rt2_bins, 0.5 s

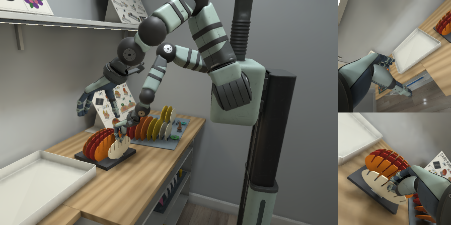R 541 -37 114, 10 9 -99, 94 -34 6, 0, tips 12 33 104, 20 44 105, 5 44 104, -8 36 46. L 440 351 385, 0 0 -100, -100 0 0, 81, tips 13 10 103, 18 -89 104, 3 -89 105, -11 -90 102. Base. Camera 142 951 607, 16 -94 -31, -98 -18 4

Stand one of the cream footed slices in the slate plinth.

0 128 128 126 128 128 128 255 128 128 128 128 128 128 128 128 128 128 128 128 128 128 128 128 128 128 0 128 128 128 128 128 128 128 128 128 128 128 128 128 128 128
